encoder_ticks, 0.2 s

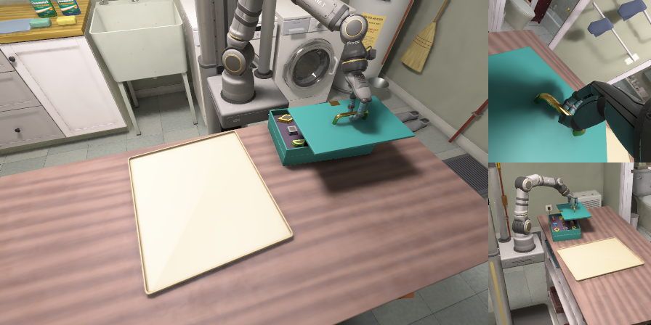R joints -53 8 -18 102 -30 44 57, 467 225 1040, 0 0 -100, 100 -8 0, 5, tips 12 29 104, 20 46 105, 5 47 105. Torso joints 525. Base. Camera 903 -253 1478, -61 21 -76, 30 95 2
1450,2136,1846,3214,1707,2552,2697,5,12,29,104,20,46,105,5,47,105,525,0,0,2048

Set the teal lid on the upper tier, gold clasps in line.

1418,2044,1861,3352,1628,2544,2805,0,14,44,98,18,37,101,4,40,102,525,0,0,2048
